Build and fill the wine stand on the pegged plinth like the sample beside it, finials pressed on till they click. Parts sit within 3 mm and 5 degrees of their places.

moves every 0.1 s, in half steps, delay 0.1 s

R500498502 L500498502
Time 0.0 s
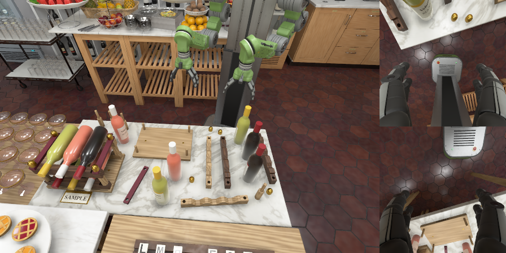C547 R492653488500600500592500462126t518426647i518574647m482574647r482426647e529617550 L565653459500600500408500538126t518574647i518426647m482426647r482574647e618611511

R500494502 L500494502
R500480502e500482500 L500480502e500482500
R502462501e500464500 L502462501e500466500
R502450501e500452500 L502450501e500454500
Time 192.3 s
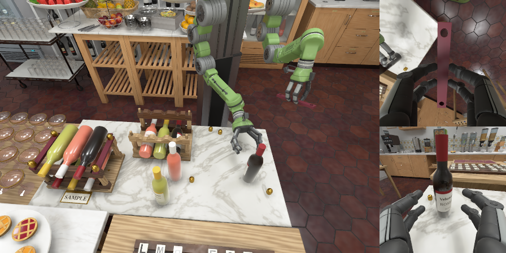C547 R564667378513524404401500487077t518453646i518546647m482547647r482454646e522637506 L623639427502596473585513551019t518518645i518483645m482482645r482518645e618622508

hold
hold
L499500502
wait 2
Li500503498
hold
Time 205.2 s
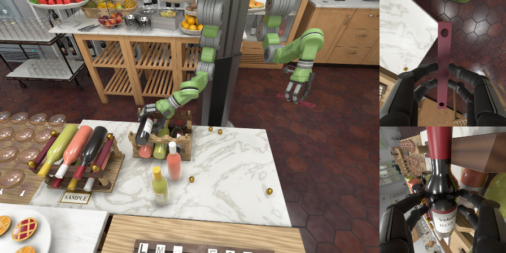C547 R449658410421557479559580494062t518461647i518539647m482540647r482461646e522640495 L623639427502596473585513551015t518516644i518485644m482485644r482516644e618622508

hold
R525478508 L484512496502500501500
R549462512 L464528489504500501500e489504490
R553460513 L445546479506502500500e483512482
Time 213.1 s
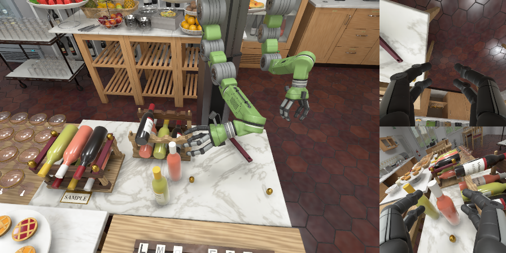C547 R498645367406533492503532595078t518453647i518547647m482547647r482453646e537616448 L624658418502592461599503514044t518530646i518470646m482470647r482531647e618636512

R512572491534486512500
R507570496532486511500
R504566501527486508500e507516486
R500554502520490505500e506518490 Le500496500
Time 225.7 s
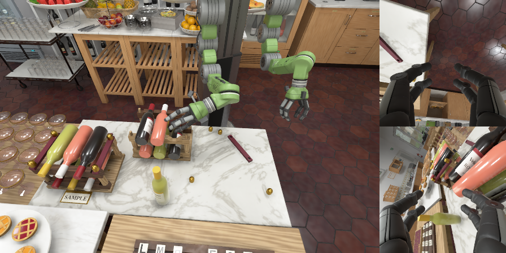C547 R482635384412539471517580557077t518453646i518546646m482546646r482453646e528632474 L624658418503592461599503514044t518530646i518470646m482470647r482531647e618636512

R504500443528478520500
R504500443528478520500
R504504443526478520500
R504508443526476520500
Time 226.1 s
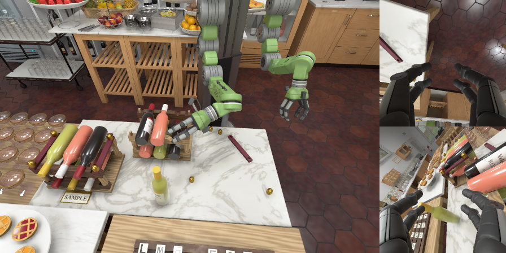C547 R483635369412532464494566575077t518453646i518546646m482546646r482453646e528630467 L624658418503592461599503514044t518530646i518470646m482470647r482531647e618636512

R505514445527478518500
R505520445527478518500
R504530450528478520500
R503542456528476520500
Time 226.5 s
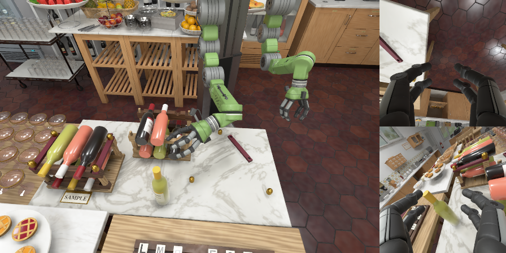C547 R484638357414528457474548584077t518453646i518546646m482546646r482453646e529628460 L624658418503592461599503514044t518530646i518470646m482470647r482531647e618636512

R501552465527476518500
R501560473525478518500
R502570483526478520500
R502574491528478520500
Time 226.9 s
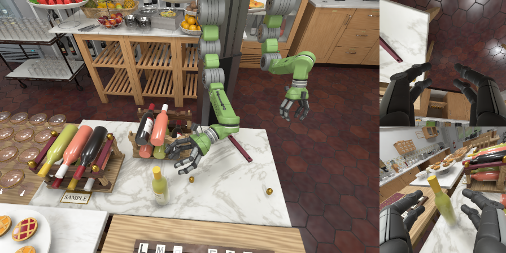C547 R485648348417525449456527586077t518453646i518546646m482546646r482453646e529629457 L624658418503592461599503514044t518530646i518470646m482470647r482531647e618636512

R500568498525480516500
R500558502519484512500
R501546504513488509500
R501532504510492506500
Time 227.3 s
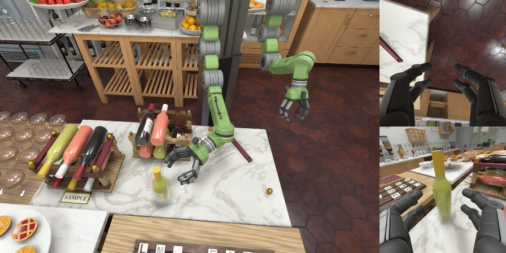C547 R485662347422524443442506582077t518453646i518546646m482546646r482453646e528631458 L624658418503592461599503514044t518530646i518470646m482470647r482531647e618636512

R501514504505496503500
R501504504
hold
hold
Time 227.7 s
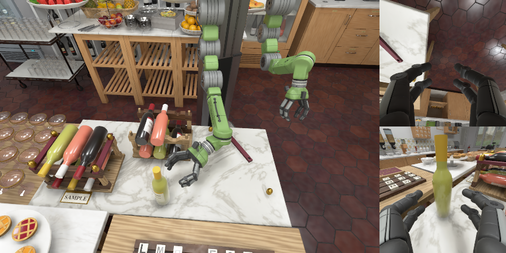C547 R485667347423524441439500580077t518453646i518546646m482546646r482453646e527632459 L624658418503592461599503514044t518530646i518470646m482470647r482531647e618636512

R487500491
R472506480
R457510468
R449514463
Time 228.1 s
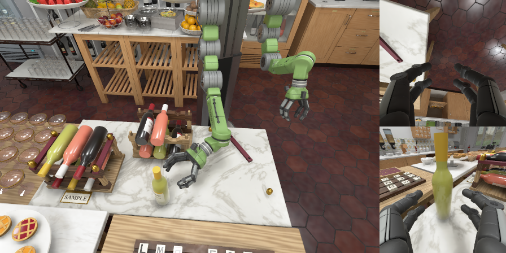C547 R482667345423524441439500580077t518453646i518546646m482546646r482453646e527631456 L624658419503592461599503514044t518530646i518470646m482470647r482531647e618636512

R454510466500498500500
R465508476t500504500i500497500m500497500r500504500
R476504487t500506500i500495500m500495500r500506500
R486500493i500495500m500495500
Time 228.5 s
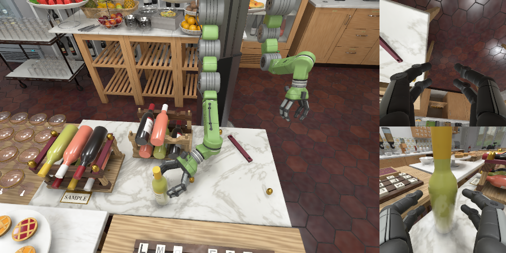C547 R473670338423524441439500579076t518454646i518546646m482546646r482454646e523627447 L624659418503592461599503514044t518530646i518470646m482470647r482531647e618636512

Rt500501500i500499500m500499500r500501500
Rt500510500i500485499m500486499r500514499
Rt500502500i500498500m500498500r500502500
Rt500508500i500488499m500488499r500512499
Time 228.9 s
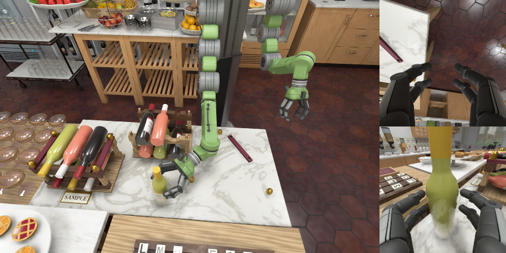C547 R471671336423524441439500579064t518460646i518540646m482540646r482460646e522626445 L624658418503592461599503514044t518530646i518470646m482470647r482531647e618636512

R500498502t500520496i500473493m500472493r500528493
Rt500534489i500454481m500454481r500546481
Rt500538484i500448473m500447473r500553473
hold
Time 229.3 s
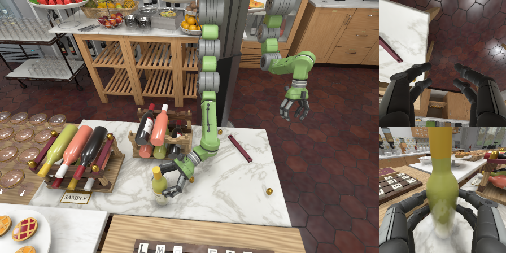C547 R471671336423524441439500579050t518467646i518533646m482533646r482467646e522626445 L624658418503592461599503514044t518530646i518470646m482470647r482531647e618636512

hold
R503486503
R503472503498502500500
R502446501493506498500
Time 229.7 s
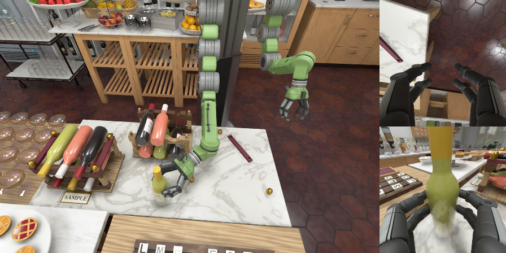C547 R471671336423525441439500579049t518468646i518533646m482533646r482467646e522626445 L624658418503592461599503514044t518530646i518470646m482470647r482531647e618636512

R502422501486510493500
R503408503478514487500
R503410505475518484500
R503412505473520482500
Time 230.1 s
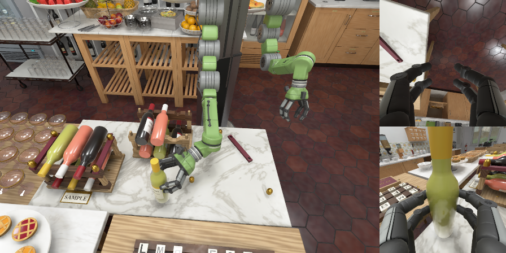C547 R471659336421524444444510582049t518468646i518533646m482533646r482467646e523625447 L624659418503592461599503514044t518530646i518470646m482470647r482531647e618636512

R504422509473522482500
R506432523471522483500
R510442539471522483500
R512458555473520482500
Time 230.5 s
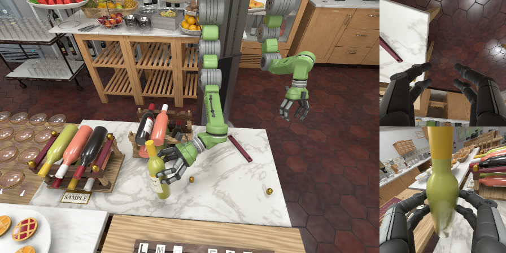C547 R472644338416525451460532586049t518468646i518533646m482533646r482468646e524622447 L624659418503592461599503514044t518530646i518470646m482470647r482531647e618636512

R513466561473520482500
R512478565473522482500
R512484563473522484500
R511492561473522484500
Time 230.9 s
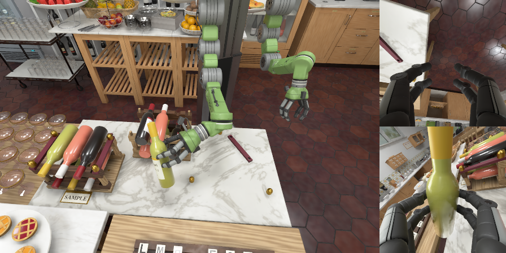C547 R474637349414528458478553582049t518468646i518533646m482534646r482468646e526625453 L624658418503592461599503514044t518530646i518470646m482470647r482531647e618636512

R511494561473522482500
R511494561473522482500
R512492563473522482500
R512494563473522484500
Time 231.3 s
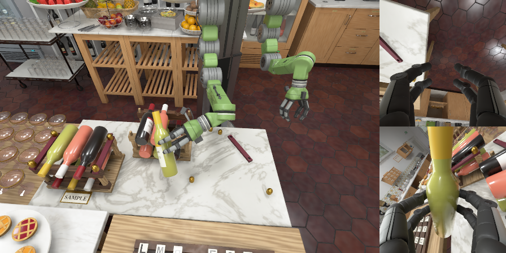C547 R476637362412533466497569572049t518468646i518533646m482534646r482468646e526628460 L624658418503592461599503514044t518530646i518470646m482470647r482531647e618636512

R512496563473522482500
R512494563473522482500
R512494563473520482500
R512496563473520484500
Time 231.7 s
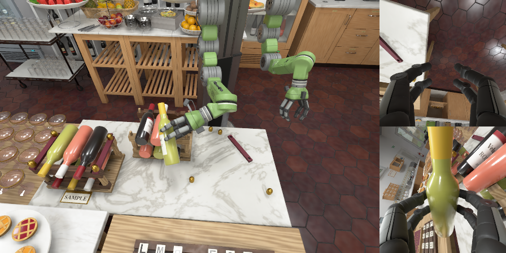C547 R478637374412538472517580557049t518468646i518533646m482534646r482468646e527631467 L624658418503592461599503514044t518530646i518470646m482470647r482531647e618636512

R512496565473522484500
R512496565473522482500
R511498567473522482500
R511504569473522482500
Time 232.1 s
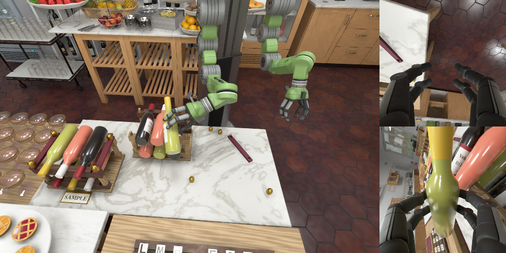C547 R480637385413544476532586540049t518468646i518533646m482534646r482468646e527633475 L624658418503592461599503514044t518530646i518470646m482470647r482531647e618636512

R511512569473522482500
R513524567473522482500
R510534564475522484500
R508542549478520485500
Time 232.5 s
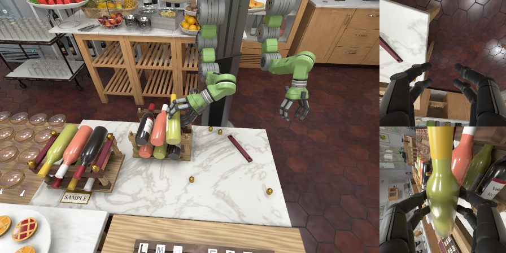C547 R482640400417552479550585515049t518468646i518533646m482534646r482468646e526635484 L624658418503592461599503514044t518530646i518470646m482470647r482531647e618636512

R504544532481516488500
R502540518485512491500
R501530512490508494500
hold
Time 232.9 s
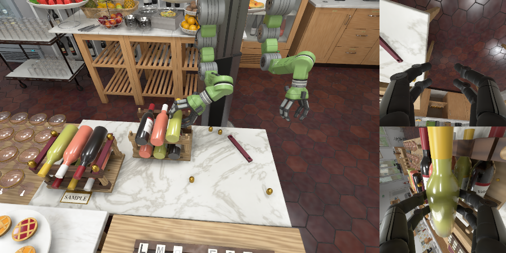C547 R483650407420557481558581497049t518468646i518533646m482534646r482468646e525639491 L624658418503592461599503514044t518530646i518470646m482470647r482531647e618636512

R503500505498502499500
R503494503
hold
R501498504
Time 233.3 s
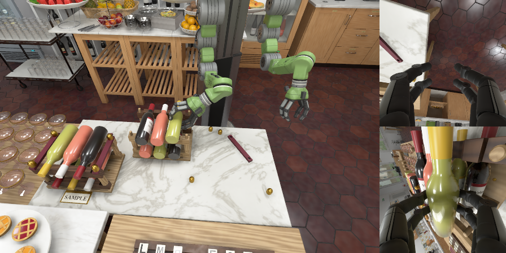C547 R484652407421558482560580494049t518468646i518533646m482534646r482468646e525639492 L624658418503592461599503514044t518530646i518470646m482470647r482531647e618636512

R500506502498498500500
R500514502496496501500
R499516502496496501500
R499518504496496501500
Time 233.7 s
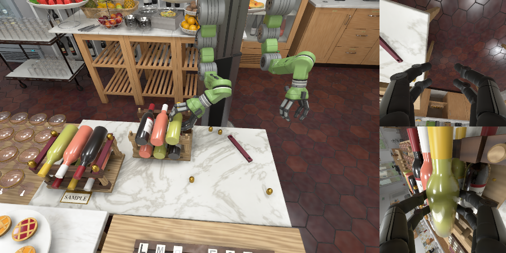C547 R483654407421558480560580495049t518468646i518533646m482534646r482468646e525640493 L624658418503592461599503514044t518530646i518470646m482470647r482531647e618636512

R501514504
R501510504
R502504501
R503502503
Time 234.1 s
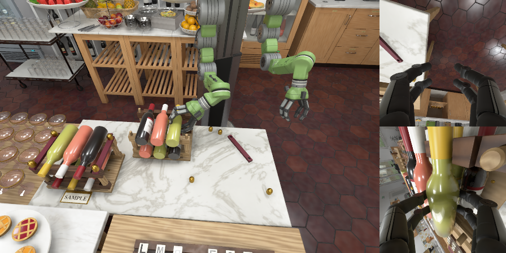C547 R483658407421557478560580495049t518468646i518533646m482534646r482468646e525641495 L624658418503592461599503514044t518530646i518470646m482470647r482531647e618636512

hold
hold
R500500502500500500500t500519495i500471491m500470491r500529491
Rt500501500i500500501m500500501r500501500
R501498504t500499500i500501500m500501500r500499500
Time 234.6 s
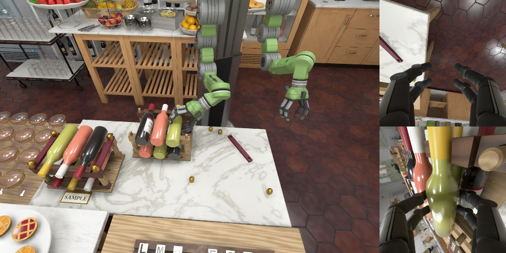C547 R483658407421558479560580495050t518467646i518533646m482534646r482467646e525641495 L624658418503592461599503514044t518530646i518470646m482470647r482531647e618636512

Rt500499500i500501500m500501500r500499500
Rt500499500i500501500m500501500r500499500
Rt500498500i500501500m500502500r500499500
Rt500497500i500503500m500504500r500497500
Rm500503500
Rm500501500
Rt500498500i500502500m500501500r500498500
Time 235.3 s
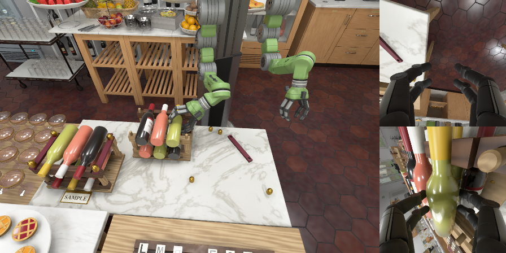C547 R483658407421557478560580495060t518462646i518538646m482539646r482463646e525641495 L624658418503592461599503514044t518530646i518470646m482470647r482531647e618636512

Rr500498500
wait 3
R512490505 L499478511502494501500
R525480508 L499456519505486505500
R537466509 L498436525508478508500
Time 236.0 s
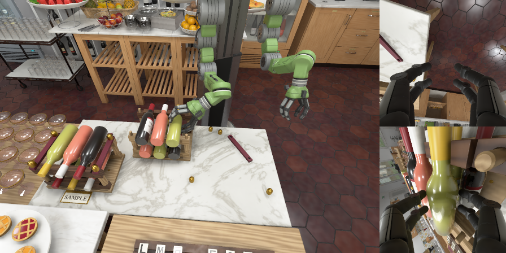C547 R485657408421557478560580495063t518461646i518539646m482540646r482461646e525641495 L624656419503592462598504517044t518530646i518470646m482470647r482531647e618635511

R542456512 L497430530513472511500
R535446510 L497432528513474511500
R522440507 L498442525511478510500
R511434503 L499456519508484506500
